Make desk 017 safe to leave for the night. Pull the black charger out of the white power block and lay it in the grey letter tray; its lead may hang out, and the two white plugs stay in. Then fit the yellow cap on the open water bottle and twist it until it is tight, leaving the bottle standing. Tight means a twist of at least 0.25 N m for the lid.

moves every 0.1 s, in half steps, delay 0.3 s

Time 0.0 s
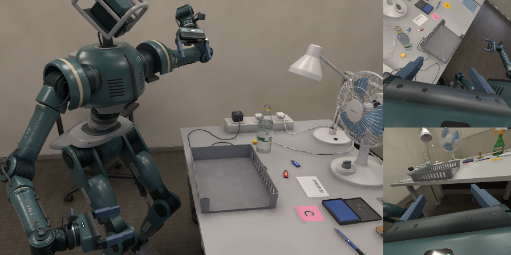C524 R454659435588507548548500412110e364639470 L506576577520573435411486456110e515586664

hold
R500494500 L500494500
R500480500e500482500 L500480500e498480500
R500464500e500464500 L500464500e500464500
R500456500e500454500 L500456500e500456500
R500460500e500456500 L500460500e502460498
R500470500e502466500 L500470500e504472497
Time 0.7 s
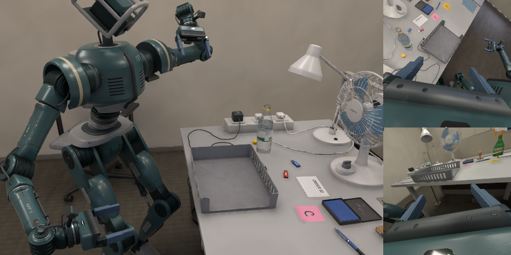C524 R454656435588507548548500412110e364637469 L507573577520573435411486456110e515584664

R500486500e502484502 L500486500e504488497
hold
hold
hold
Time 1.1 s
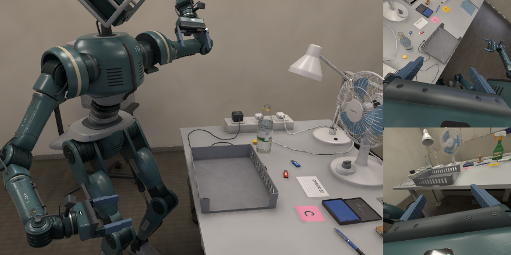C524 R454649435588507548548500412110e364628469 L506565577520573435411486456110e515576664

hold
L517508503502494500460
L538516505502486502500
L565530508505478503500
L585540511507470503500
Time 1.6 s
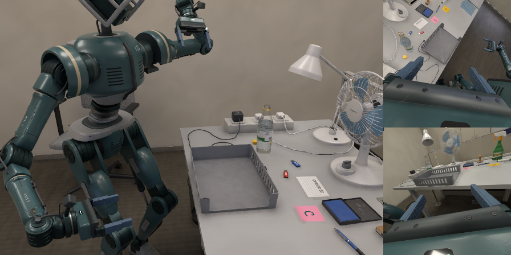C524 R454648435588507548548500412110e364628470 L506565577520573435411486456110e515576664

L598546512507466503500
L603548515509462502500
L603552519509460504500e489528506
L600556522509458502500e482514513
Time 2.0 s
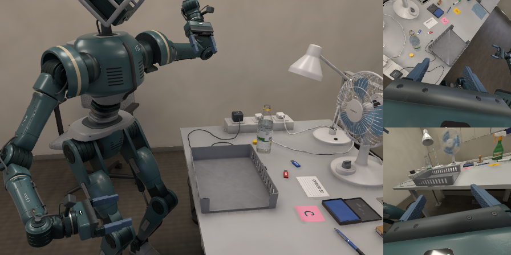C524 R454648435588507548548500412110e364628470 L519571579528576441419486443078e517583661

L593562528509458502500
L584570535509456502500
L571578544509456504500e478530510
L558584550509458502500e470534512
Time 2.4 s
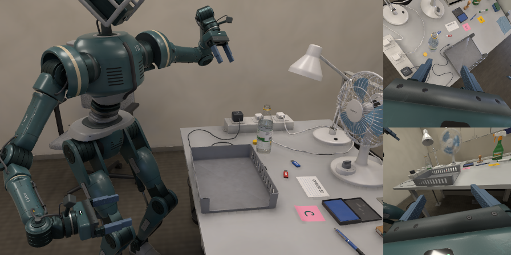C524 R454648435588507548548500412110e364628470 L540582582540580455438487422070e515590661

L540588553509462502500e461550511
L527592556507468503500e450554515
L511594561507470503500e438556518
L498594564506472501500e429560513
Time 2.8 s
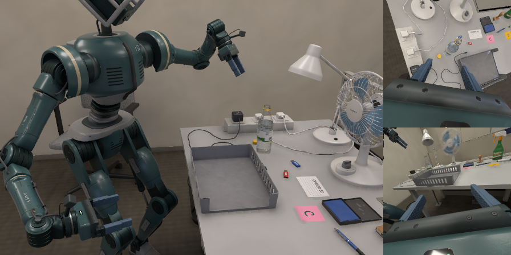C524 R454648435588507548548500412110e364628470 L555598591549583474465491407070e511597663

L489590563506474501500
L483590564507474503500
L483586562505476503500
L482580556504478501500
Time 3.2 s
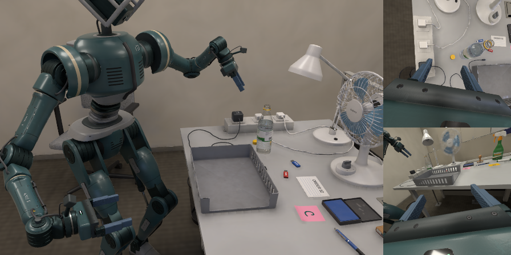C524 R454648435588507548548500412110e364628470 L558617604551585489487495401070e499609665

L486562543504482501500
L491540528502488502500
L496520513
hold
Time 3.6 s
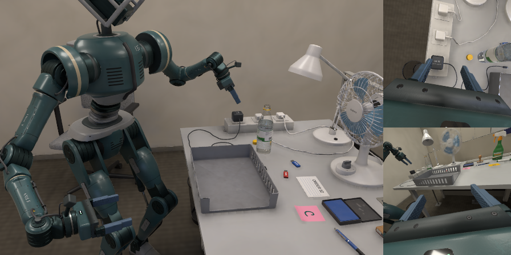C524 R454648435588507548548500412110e364628470 L554635617550586501505499400070e481619667

L500500500
hold
hold
L500514502500498500500
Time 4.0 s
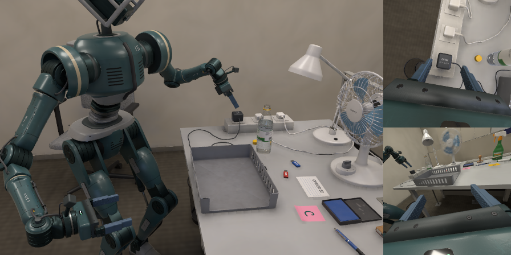C524 R454648435588507548548500412110e364628470 L553641621550587505510500401070e476621667

L503532504
L503546507500498500500
L505550507500498500500
L507546505
L507536503502498500500
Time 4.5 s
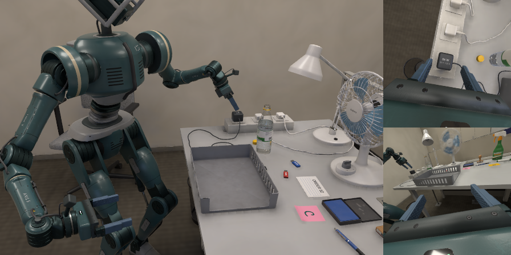C524 R454648435588507548548500412110e364628470 L553645621550587505511500401070e475621667

L507530503
L506526501500500500500
hold
L500504500
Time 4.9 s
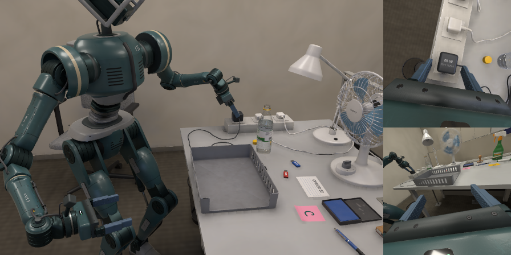C524 R454648435588507548548500412110e364628470 L554654622550587507513501401070e472623666

hold
hold
L500500500500500500460
L500500500500500500460
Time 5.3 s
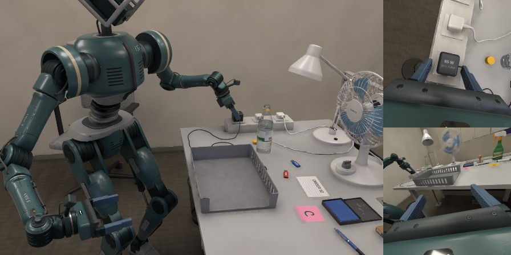C524 R454648435588507548548500412110e364628470 L555656623550587506513500401070e472624665

L500500500500500500460
L500500500500500500460
L500500500500500500460
L500500500500500500490
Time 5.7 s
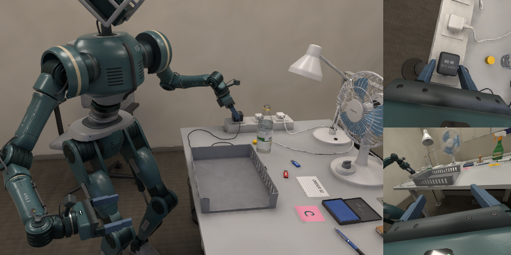C524 R454648435588507548548500412110e364628470 L555656623550587506513500401050e471624665

L500500500500500500490
L500492500500500500490
L500484500
L500474500
L500464500
L500456500
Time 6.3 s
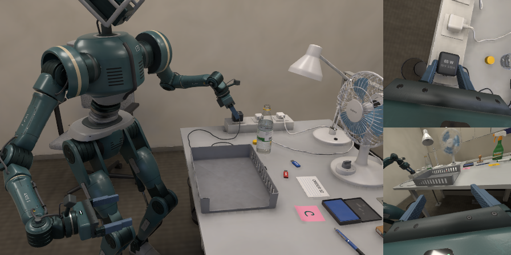C524 R454649435588507548548500412110e364628470 L555656623549587506513500401046e472624665

L500458498
L498472500
L500476500
L500484500
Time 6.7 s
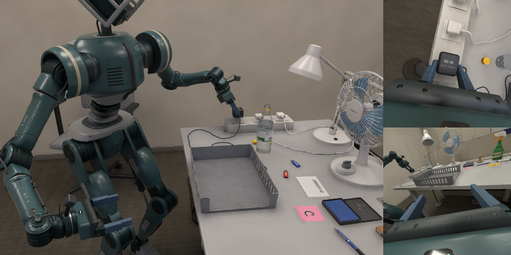C524 R454648435588507548548500412110e364628470 L555650623550587506512500401046e473623666

hold
hold
L496494491493490507500
L492488479486480515500e535498491
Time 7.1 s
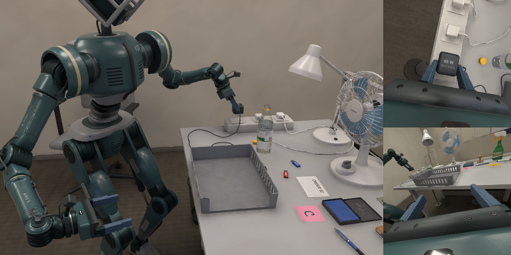C524 R454649435588507548548500412110e364628470 L555646623550587506512500401046e475622666

L488480466478468524500e561478499
L483476454469458532500e574458506
L477472443464452537500e577448508
L472472438464450537500e566446506
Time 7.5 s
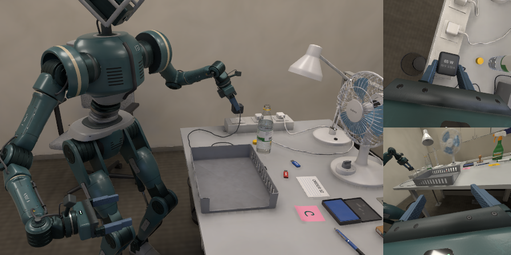C524 R454648435588507548548500412110e364628470 L554645620543590505522495403046e479622665

L464474429466450537500e554448506
L456478419468454534500e545454502
L444484409473462527500e538462499
L437490404478470522500e535476491
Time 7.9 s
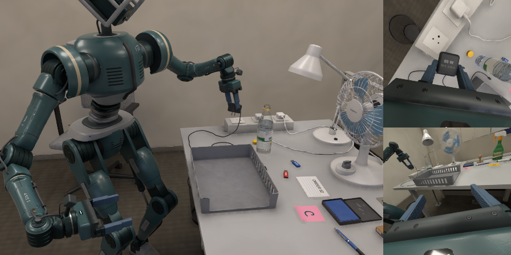C524 R454648435588507548548500412110e364628470 L549639607519598492556482419046e493612666

L437494400479476518500e539486479
L444496395481476518500e545498467
L455500388481476518500e549520448
L470498383481476518500e545548426
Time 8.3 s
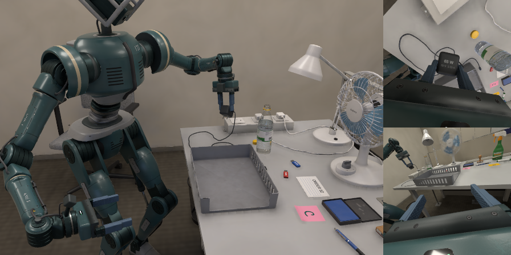C524 R454648435588507548548500412110e364628470 L538637588504597477578483440046e503604666

L486498381479476518500
L497496376479476518500
L506500377481476518500e518572389
L512502378481476516500e508566391
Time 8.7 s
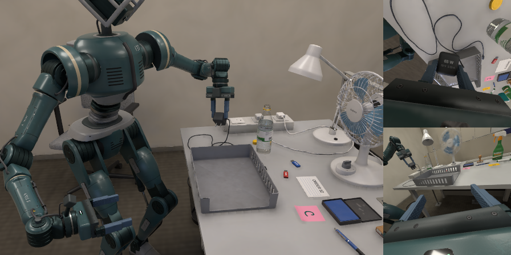C524 R454648435588507548548500412110e364628470 L529636565496594465589487457046e512607655

L513518382481474516500
L513538394481476516500
L510568423488486510500
L506592456494494503500
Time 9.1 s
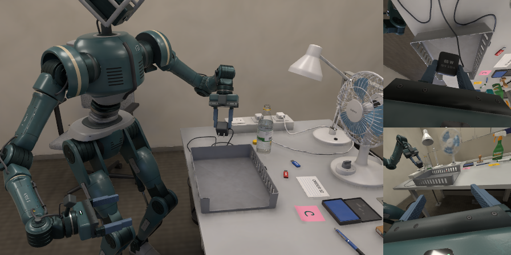C524 R454649435588507548548500412110e364628470 L531637540491587452597495475046e517621633

L503598481
L501586494
L500562500
L498542500
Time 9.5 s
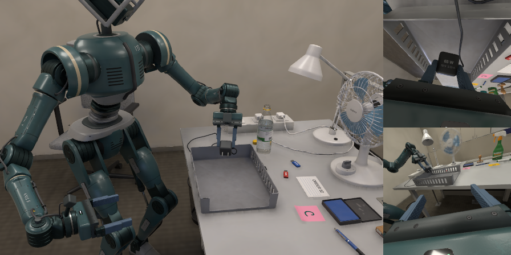C524 R454648435588507548548500412110e364628470 L533652526490583445599501484046e513630622

L500530500
L500526500
L500516502
hold
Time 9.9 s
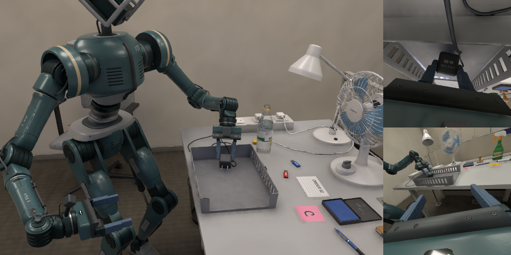C524 R454648435588507548548500412110e364628470 L533664526491583445599500484046e509633623

hold
hold
hold
hold
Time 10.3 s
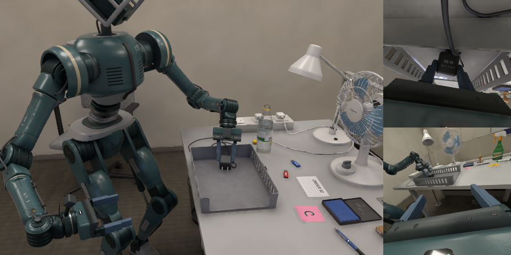C524 R454648435588507548548500412110e364628470 L533665526490582444599501484046e508633624

L498508500504500497540
L498502500504500497540
L500500500502500498540
L502494502502500498539
L501480504
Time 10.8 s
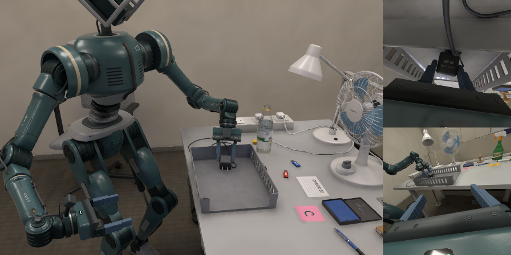C524 R454649435588507548548500412110e364628470 L533665526490583444599501484052e508634624

L501462506500500500500
L502444510500502500500
L505432513500504498500
L507416515497510494500
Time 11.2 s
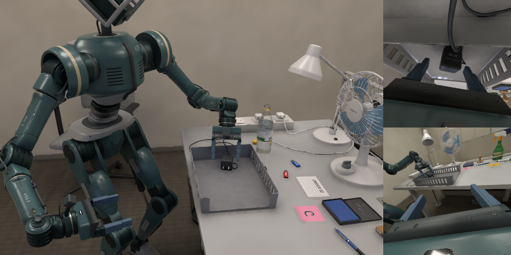C524 R454648435588507548548500412110e364628470 L533662527491583445599500484088e508633624

L509406517495518487500
L512408530494526481500
L512418544493534475500
L513436557490544469500
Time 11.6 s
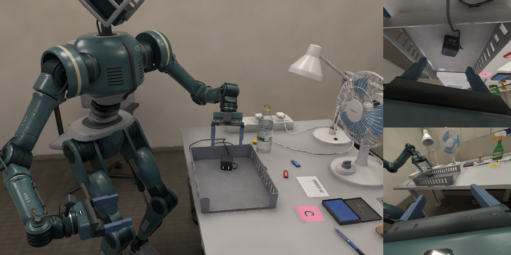C524 R454648435588507548548500412110e364628470 L534647529491582444598496479095e513629625

L514454565489552461500
L516466572488556457500
L516472576490556455500e478462579
L519478572490556455500e473468572
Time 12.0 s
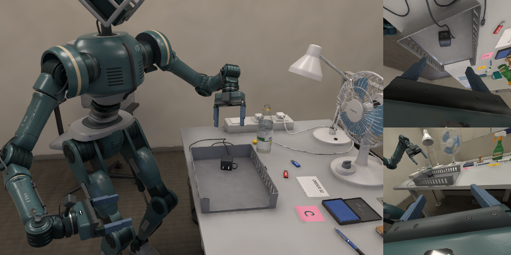C524 R454648435588507548548500412110e364628470 L536631539493581442586475455095e518621632

L522484565490554455500e471474560
L525490558491554453500e471482550
L526494554491552451500e468492538
L528498552491552451500e469502528
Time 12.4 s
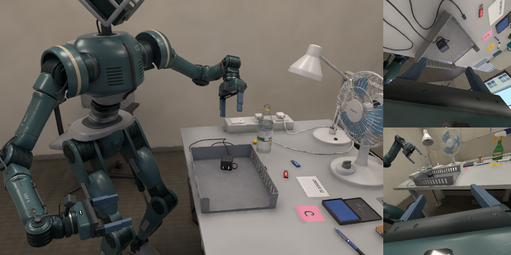C524 R454648435588507548548500412110e364628470 L540625555494578438549448430095e514613649

L530500551493552450500e469508520
L533504547493554450500
L535506544493552450500
L540510541490548447500
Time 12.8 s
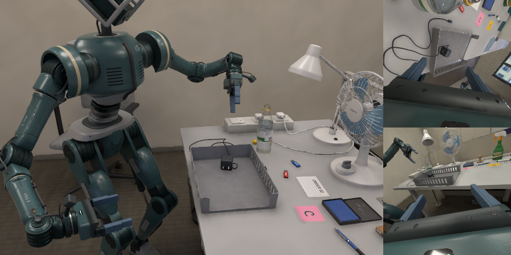C524 R454648435588507548548500412110e364628470 L546624566497575434500434425095e507611658

L543514537489544443500
L549518532489540441500
L552520527489536439500
L555522524488534437500
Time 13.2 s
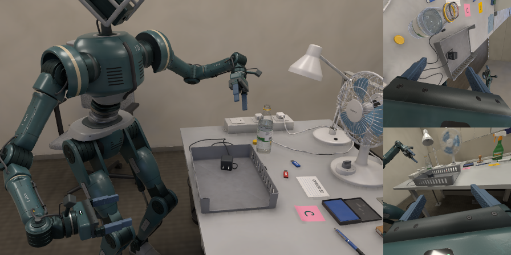C524 R454648435588507548548500412110e364628470 L554626576501571429450439438095e502614660

L557524522488534437500
L554524518489532439500
L550522517489530443500
L537518515492524457500
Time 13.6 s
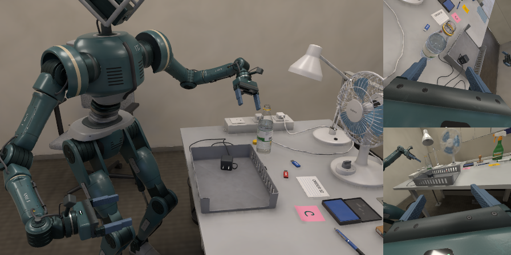C524 R454648435588507548548500412110e364628470 L565630582511562422415465460095e497620658

L524512510495516471500
L511506504497508484500
hold
hold
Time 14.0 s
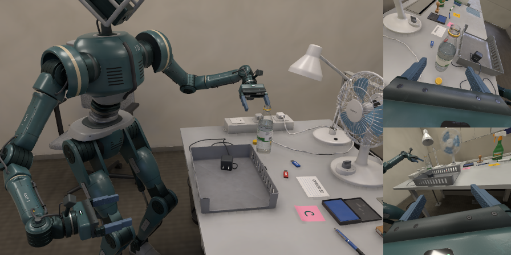C524 R454648435588507548548500412110e364628470 L574634585515551415402496480095e497624654

hold
L502510487
L505522471
L507536450
L509546439e513522461
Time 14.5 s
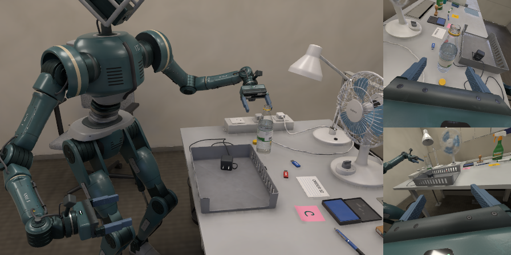C524 R454648435588507548548500412110e364628470 L575635586516550415402500482095e497625653

L510550435e512524457
L511546437e513520459
L509536448e510514468
L505526460502500500500e507510472
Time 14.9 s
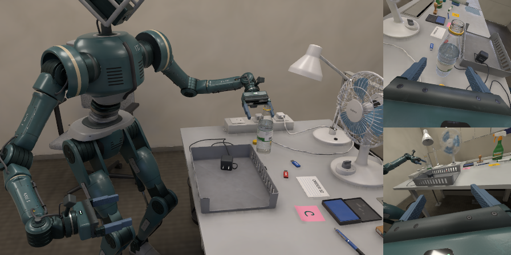C524 R454648435588507548548500412110e364628470 L576642576516550415402500482095e499628648

L504520469e506508479
L505518471
L505516473
L505512475
